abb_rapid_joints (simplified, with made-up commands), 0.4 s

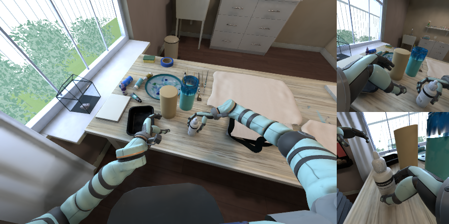R joints 41 45 -52 61 -68 78 121, 444 -170 52, -60 59 -54, 70 71 0, 40, tips 14 9 105, 18 62 106, 4 62 106. L joints 14 18 -46 129 4 -76 122, 401 -16 177, 36 -75 -56, -92 -40 -6, 60, tips 13 -3 105, 17 -76 105, 3 -76 105. Torso joints 276. Camera 117 -8 632, 60 -6 -80, -9 -100 1
T_ROB_R: MoveAbsJ [41.2,44.6,-51.9,61.1,-67.9,78.3,121.1], v10, fine, tool0;
T_ROB_R: g_MoveTo 39.9;
T_ROB_R: Set_thumb [14.1,9.5,104.7];
T_ROB_R: Set_index [18.1,62.4,105.5];
T_ROB_R: Set_middle [3.7,61.5,105.5];
T_ROB_L: MoveAbsJ [13.7,17.5,-45.9,128.7,4.3,-76.3,122.4], v10, fine, tool0;
T_ROB_L: g_MoveTo 60.0;
T_ROB_L: Set_thumb [12.9,-3.1,104.6];
T_ROB_L: Set_index [17.5,-75.9,105.1];
T_ROB_L: Set_middle [3.1,-75.5,105.5];
Set_torso [276.2];

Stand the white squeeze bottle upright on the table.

T_ROB_R: MoveAbsJ [42.8,45.0,-52.1,58.8,-67.8,80.8,119.7], v40, fine, tool0;
T_ROB_R: g_MoveTo 70.0;
T_ROB_R: Set_thumb [12.8,-5.2,104.8];
T_ROB_R: Set_index [18.2,80.8,105.6];
T_ROB_R: Set_middle [3.7,80.5,105.6];
T_ROB_L: g_MoveTo 59.9;
T_ROB_L: Set_thumb [13.0,-3.2,104.6];
T_ROB_L: Set_index [17.4,-76.0,105.5];
T_ROB_L: Set_middle [3.1,-75.0,105.7];
